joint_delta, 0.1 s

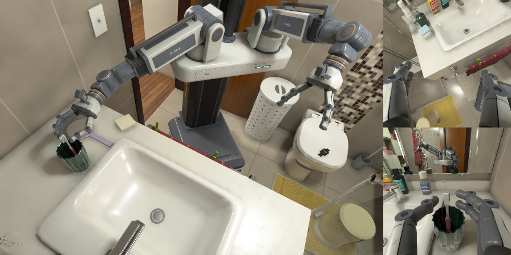R joints 71 76 25 100 -34 -16, 384 -726 1054, 79 -60 -12, -61 -79 0, 31, tips 0 -24 145, 12 24 146, -12 24 146. L joints -8 112 24 29 -81 24, 554 -21 1176, 39 -54 -75, -92 -30 -26, 126, tips 0 75 145, 12 -74 147, -12 -74 147. Torso joints 684. Camera 868 -515 1662, -55 24 -80, 29 95 9

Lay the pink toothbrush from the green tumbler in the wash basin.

R495499503503504497491t500505500i500495500m500495500
